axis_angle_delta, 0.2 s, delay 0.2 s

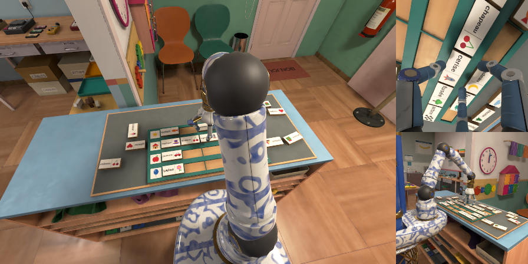R 477 14 62, 1 4 -100, 100 -5 1, 65, tips 0 -41 147, 34 20 146, -34 21 147. Base. Camera 14 137 663, 61 -11 -79, -18 -98 0

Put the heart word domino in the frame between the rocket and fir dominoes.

position: 2.6 8.7 1.0; rotation: -0.02 0.05 -1.00 23.2; gripper: 6.5; thumb: 0.0 0.1 0.0; index: 0.1 0.0 0.0; middle: -0.1 0.0 0.0
base: 0.0 0.0 0.0
